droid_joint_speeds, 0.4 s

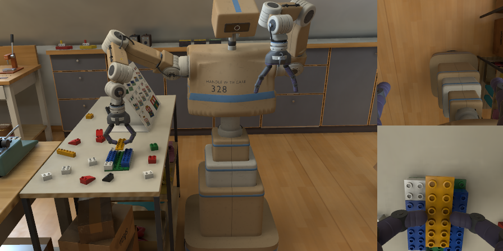R joints -29 127 14 105 -59 23 34, 348 -487 57, -1 -1 -100, -5 100 -1, 25, tips 0 -23 130, 0 19 131. L joints 155 -1 -128 77 -73 67 -114, 389 129 292, 0 0 -100, 0 -100 0, 126, tips 0 75 146, 0 -74 147. Torso joints 374. Base. Camera 1656 -171 666, -93 -2 -38, -1 100 -3

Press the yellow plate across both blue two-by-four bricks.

[-0.45, 0.24, 0.30, -0.23, 0.15, 0.03, 0.18, 0.92, 0.000, 0.000, 0.000, 0.000, 0.000, 0.000, 0.01, 0.00, 0.00, 0.00, 0.00, 0.01, 0.00, 0.00, 0.000, 0.000, 0.000, 0.000, 0.000, 0.000, -0.002, 0.000, 0.000, 0.000]
